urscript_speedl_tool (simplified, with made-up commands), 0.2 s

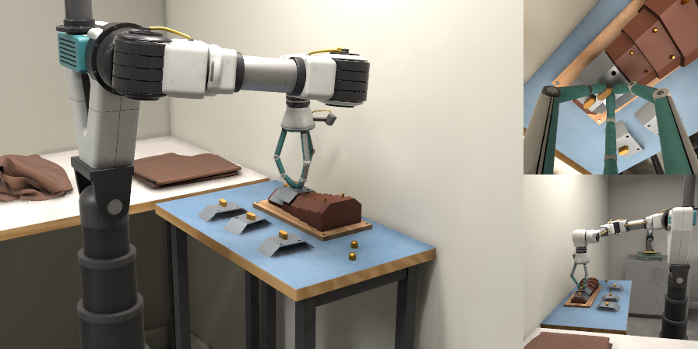R 87 561 1808, 0 100 1, -61 1 -79, 7, tips 0 -14 199, 6 4 198, -7 4 198. Camera 1486, 0 28 96, 100 1 0

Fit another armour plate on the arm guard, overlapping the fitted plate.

speedl(in_tool([-0.002, -0.002, 0.022, 0.00, 0.00, 0.00]), a=5)
rq_move(255)
set_thumb([0.000, 0.000, 0.000])
set_index([0.009, -0.001, 0.002])
set_middle([-0.002, 0.003, 0.005])
